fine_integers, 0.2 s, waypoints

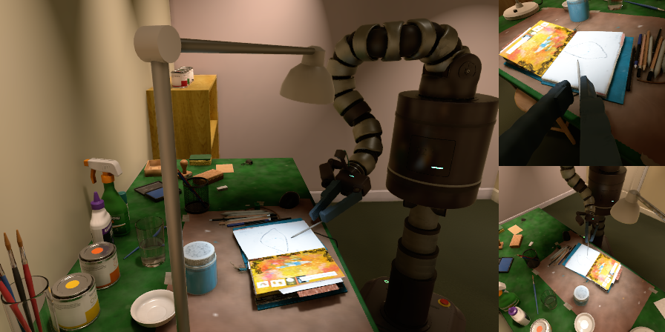R 459 -225 45, 87 -21 -44, -23 -97 1, 15. Camera 1293 143 523, -76 -55 -34, -59 81 0
45909,-22537,4501,25487,-2865,15863,1500

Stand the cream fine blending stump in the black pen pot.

45869,-22567,4430,25443,-2924,15879,1500
